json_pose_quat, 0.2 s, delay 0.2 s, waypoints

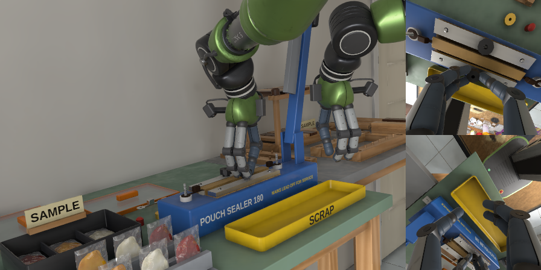R 333 -146 102, 0 0 -100, -87 49 0, 35, tips 0 -27 146, 12 25 146, -12 25 146. L 436 4 86, -3 10 -100, 26 -96 -10, 14, tips 0 18 145, 12 -13 146, -12 -13 146. Base. Camera -113 570 292, 75 -64 -17, -66 -75 -9
{"right": {"position": [0.333, -0.146, 0.102], "rotation": [0.001, 0.503, -0.864, 0.001], "gripper": 0.035, "thumb": [0.000, -0.027, 0.146], "index": [0.012, 0.025, 0.146], "middle": [-0.012, 0.025, 0.146]}, "left": {"position": [0.436, 0.004, 0.086], "rotation": [0.049, -0.990, -0.133, 0.006], "gripper": 0.014, "thumb": [0.000, 0.018, 0.145], "index": [0.012, -0.013, 0.146], "middle": [-0.012, -0.013, 0.146]}, "base": [0.000, 0.000, 0.000]}

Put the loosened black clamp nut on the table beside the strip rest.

{"right": {"position": [0.333, -0.147, 0.103], "rotation": [0.001, 0.497, -0.868, 0.001], "gripper": 0.034, "thumb": [0.000, -0.026, 0.146]}, "left": {"position": [0.435, 0.004, 0.091], "gripper": 0.001, "thumb": [0.000, 0.004, 0.139], "index": [0.012, -0.001, 0.142], "middle": [-0.012, 0.000, 0.141]}}
